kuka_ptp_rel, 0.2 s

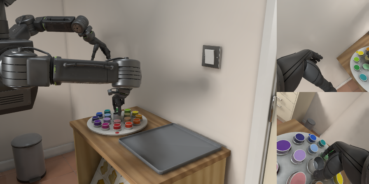R joints 85 22 -104 84 102 -39 -26, 521 36 61, 0 0 -100, 17 99 0, 30, tips 12 10 105, 12 67 105, 5 38 53, -8 35 48, -18 35 43. L joints 129 54 -116 111 82 -67 59, 536 216 303, 0 0 -100, -100 0 0, 81, tips 13 10 103, 18 -89 104, 3 -90 105, -11 -90 102, -24 -88 86. Torso joints 739. Base. Camera -52 -960 481, 55 79 -27, 82 -58 -1

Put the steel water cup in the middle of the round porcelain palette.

R: PTP_REL {A1 4.61, A2 2.03, A3 -0.83, A4 3.65, A5 0.75, A6 -0.58, A7 4.29}
R: GRIP(41.6)
R: SET_thumb({thumb_x -0.1, thumb_y -2.7, thumb_z 0.0})
R: SET_index({index_x 0.0, index_y 3.9, index_z 0.0})
R: SET_middle({middle_x 0.0, middle_y 0.0, middle_z 1.0})
R: SET_ring({ring_x 0.1, ring_y -0.6, ring_z 3.7})
R: SET_little({little_x 0.0, little_y -1.3, little_z 2.7})
L: PTP_REL {A1 0.22, A2 -0.09, A3 0.15, A4 -0.20, A5 0.35, A6 -0.22, A7 -0.23}
SET_torso({t1 -2.5})
